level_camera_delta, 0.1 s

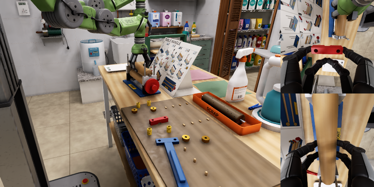R -6 321 1095, 0 100 0, -91 0 -41, 42, tips 18 -29 146, 18 29 146, -18 29 146, -18 -29 146. L 2 141 1262, 0 100 0, -91 0 -41, 74, tips 18 44 146, 18 -46 147, -18 -5 147, -18 5 147. Base. Camera 443, -1 40 91, 100 1 0

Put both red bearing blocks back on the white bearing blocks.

R500504500500500500485t500538482i500447468m500448468r500552469 L500500500500500500485t500480497i500530495m500528483r500472484 B500500500
